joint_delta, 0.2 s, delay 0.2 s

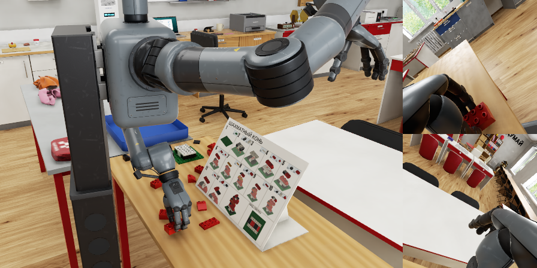R joints 61 85 -33 105 -100 80 -144, 553 -243 533, 1 0 -100, 100 0 1, 96, tips 17 -13 122, 29 106 123, 6 107 125, -18 107 121. L joints -7 33 -88 113 -19 -44 22, 121 -79 46, 0 0 -100, -31 95 0, 25, tips 16 -24 123, 25 -66 125, 6 -66 124, -13 -40 62. Torso joints 769. Base. Camera -75 -977 760, 27 87 -40, 96 -30 0

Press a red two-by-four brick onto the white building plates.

R501499500499500500500500 L360615602605359505642485t505468489i499517495m500516493r500499496 B500500500
